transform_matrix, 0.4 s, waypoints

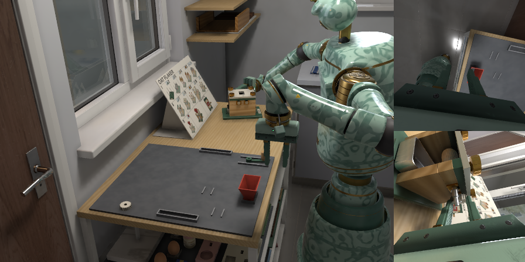R 509 -433 85, 58 82 -1, 0 1 100, 31. L 322 458 209, -1 0 -100, 99 -17 -1, 38. Base. Camera 340 1448 772, 18 -89 -43, -98 -18 -5
right matrix: -0.817 -0.001 0.577 0.509 0.576 0.007 0.817 -0.433 -0.005 1.000 -0.005 0.085; gripper: 0.031
left matrix: 0.168 0.986 -0.010 0.322 0.986 -0.168 0.003 0.458 0.001 -0.010 -1.000 0.209; gripper: 0.038
base: 0.000 0.000 0.000

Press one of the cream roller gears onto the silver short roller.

right matrix: -0.815 -0.002 0.579 0.512 0.579 0.006 0.815 -0.439 -0.005 1.000 -0.003 0.086; gripper: 0.000
